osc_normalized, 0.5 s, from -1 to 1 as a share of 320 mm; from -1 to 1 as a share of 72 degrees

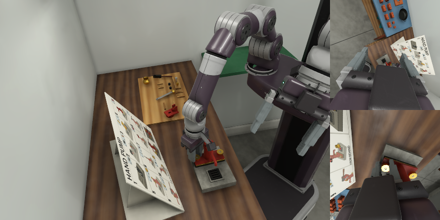R 495 -137 64, 0 0 -100, -100 -6 0, 25. L 518 142 402, 51 -5 -86, 42 -86 30, 94. Base. Camera 909 292 815, -43 -62 -66, -77 63 -8

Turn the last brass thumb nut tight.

[0.009, 0.003, 0.001, 0.000, 0.001, 0.236, 0.38, 0.000, 0.000, 0.000, 0.000, 0.000, 0.000, -1.00, 0.000, 0.000, 0.000]
